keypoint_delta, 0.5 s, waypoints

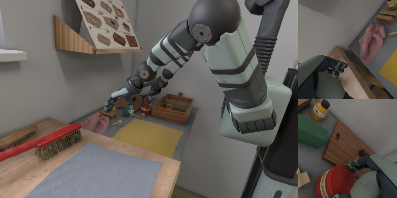R 25 398 1036, 1 100 0, -71 1 71, 57, tips 13 8 105, 19 77 106, 4 77 105, -8 34 52. L -82 273 610, 0 100 0, 92 0 -38, 81, tips 13 10 103, 18 -89 104, 3 -89 105, -11 -90 102. Base. Camera 1259, 3 32 95, 99 -10 0

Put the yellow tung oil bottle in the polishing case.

R534416531484500506514499495t500516498i500494500m501490499r500501496 L501499499500501500500501500 B500500500
